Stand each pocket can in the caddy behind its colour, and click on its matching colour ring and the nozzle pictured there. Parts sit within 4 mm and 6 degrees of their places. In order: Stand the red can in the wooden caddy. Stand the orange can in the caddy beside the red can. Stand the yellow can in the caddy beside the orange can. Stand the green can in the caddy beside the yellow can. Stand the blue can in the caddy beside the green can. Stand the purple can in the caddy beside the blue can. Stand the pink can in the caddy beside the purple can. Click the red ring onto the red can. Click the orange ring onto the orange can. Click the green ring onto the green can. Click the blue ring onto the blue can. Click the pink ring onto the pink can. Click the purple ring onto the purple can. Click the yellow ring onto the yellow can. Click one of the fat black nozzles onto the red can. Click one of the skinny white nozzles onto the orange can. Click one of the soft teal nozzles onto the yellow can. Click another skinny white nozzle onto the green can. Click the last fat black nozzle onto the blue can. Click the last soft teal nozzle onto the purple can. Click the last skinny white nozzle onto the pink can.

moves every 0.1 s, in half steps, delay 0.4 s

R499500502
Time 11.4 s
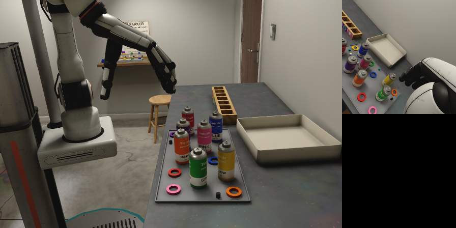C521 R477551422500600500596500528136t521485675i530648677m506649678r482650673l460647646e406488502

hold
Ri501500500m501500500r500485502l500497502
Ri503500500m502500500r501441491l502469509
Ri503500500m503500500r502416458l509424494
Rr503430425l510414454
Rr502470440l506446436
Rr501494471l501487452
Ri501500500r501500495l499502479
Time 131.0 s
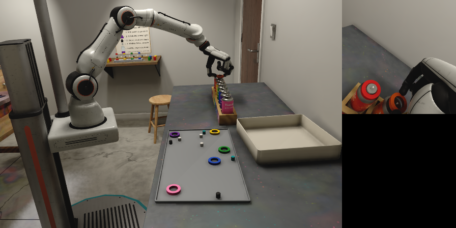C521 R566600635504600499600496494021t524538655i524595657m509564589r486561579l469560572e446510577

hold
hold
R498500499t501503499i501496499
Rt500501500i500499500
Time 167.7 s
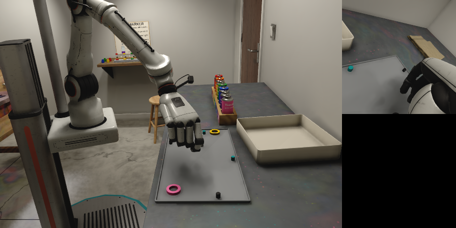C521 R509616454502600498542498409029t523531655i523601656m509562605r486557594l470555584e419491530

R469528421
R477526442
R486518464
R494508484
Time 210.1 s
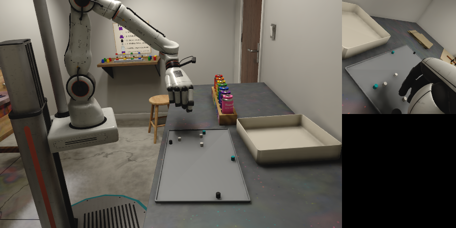C521 R512609531502600493526493404018t524539654i524594657m509561605r486557594l470555584e413489547

R461546434
R472540456
R483532476
R495516491498502499500
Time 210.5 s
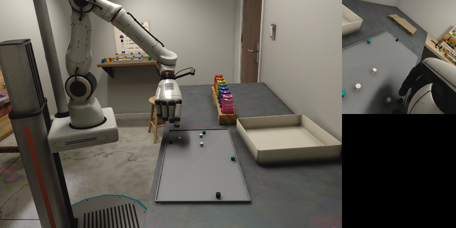C521 R500618513501600492504492400018t524539654i524594657m509561605r486557594l470555584e415489545

R499506497
hold
hold
hold
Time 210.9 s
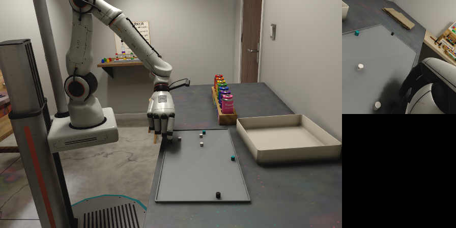C521 R493628500500600492502492400018t524539654i524594657m509561605r486557594l470555584e417490543

hold
hold
R499500502
hold
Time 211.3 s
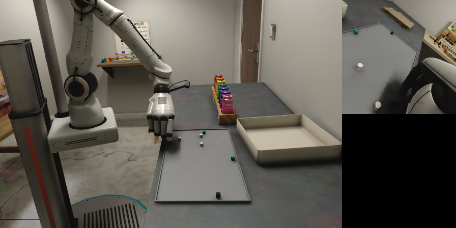C521 R493628500501600491501491400018t524539654i524594657m509561605r486557594l470555584e418490543

hold
R500498500
hold
R500502500t500505500i500494499
R499506497
R499510497
R498510499i500498500
R498510499t500501500
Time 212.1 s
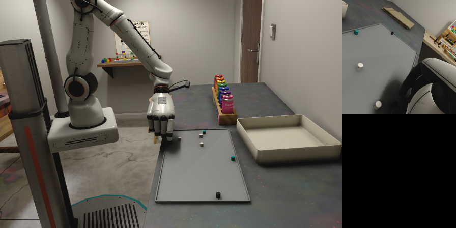C521 R493628500501600491501491400018t524539654i524594657m509561605r486557594l470555584e418490543

R498510499t500497500
R500510500t501502499i501495498m500500499r500500498l500500499
R500508500t500501500i500499500m500500501r499500500l500500501
R500506500t500504499i500497499m500501500r500500499l501500500
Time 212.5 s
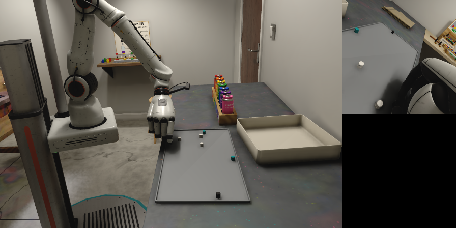C521 R493631500501600492501492400010t524544654i525589657m509561605r486557594l470555584e420490543

Rt500500501i500502501m500501501r500500501l501500501
hold
R498500499t500499501m500500501
hold
